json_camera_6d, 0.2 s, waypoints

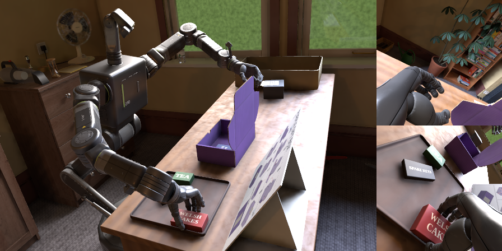R -5 274 911, 27 89 36, 36 -44 82, 57, tips 15 10 124, 21 81 126, 4 83 125, -12 81 122, -28 90 109. L 288 -200 1373, 3 77 -64, -100 9 5, 32, tips 15 -23 124, 21 -70 126, 4 -70 125, -12 -70 121, -27 -72 109. Base. Camera 1446, -12 -89 -43
{"right": {"position": [-0.005, 0.274, 0.911], "rotation": [-0.893, 0.094, 0.441, 0.360, -0.440, 0.823], "gripper": 0.057, "thumb": [0.015, 0.010, 0.124], "index": [0.021, 0.081, 0.126], "middle": [0.004, 0.083, 0.125], "ring": [-0.012, 0.081, 0.122], "little": [-0.028, 0.090, 0.109]}, "left": {"position": [0.288, -0.200, 1.373], "rotation": [-0.093, -0.636, -0.766, -0.995, 0.085, 0.050], "gripper": 0.032, "thumb": [0.015, -0.023, 0.124], "index": [0.021, -0.070, 0.126], "middle": [0.004, -0.070, 0.125], "ring": [-0.012, -0.070, 0.121], "little": [-0.027, -0.072, 0.109]}, "base": [0.000, 0.000, 0.000]}

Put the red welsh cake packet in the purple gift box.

{"right": {"position": [-0.006, 0.274, 0.911], "rotation": [-0.893, 0.094, 0.441, 0.360, -0.440, 0.823], "gripper": 0.040, "thumb": [0.015, 0.021, 0.124], "index": [0.021, 0.079, 0.126], "middle": [0.004, 0.080, 0.125], "ring": [-0.012, 0.080, 0.122], "little": [-0.028, 0.090, 0.109]}, "left": {"position": [0.288, -0.199, 1.373], "rotation": [-0.092, -0.636, -0.766, -0.995, 0.085, 0.050], "gripper": 0.032, "thumb": [0.015, -0.023, 0.124], "index": [0.022, -0.070, 0.126], "middle": [0.004, -0.070, 0.125], "ring": [-0.012, -0.071, 0.122], "little": [-0.027, -0.072, 0.109]}, "base": [0.000, 0.000, 0.000]}
